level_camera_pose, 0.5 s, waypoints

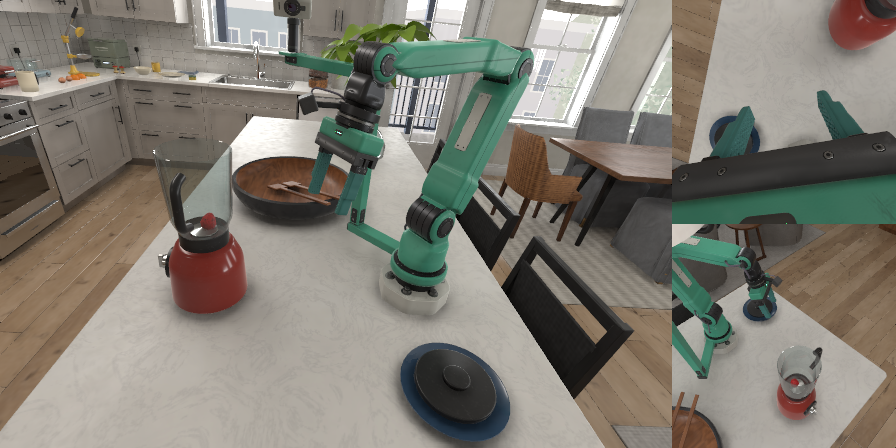R 9 254 527, -25 95 -17, -56 0 83, 76. Camera 585, 4 50 86, 100 -9 0
R502564382475595483444500583076

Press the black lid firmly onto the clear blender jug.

R542590364494598483406500533076
